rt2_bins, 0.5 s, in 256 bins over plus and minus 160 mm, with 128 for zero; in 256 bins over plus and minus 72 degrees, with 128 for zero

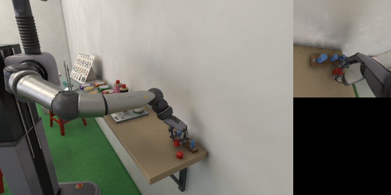R 655 -253 36, 0 0 -100, 89 -46 0, 18, tips 12 22 104, 20 52 106, 5 54 105, -8 34 52. Base. Camera 491 -835 462, 7 92 -38, 100 -7 -1

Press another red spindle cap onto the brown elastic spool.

0 128 128 130 128 128 128 244 128 128 128 128 128 128 128 128 128 128 128 125 128 128 128
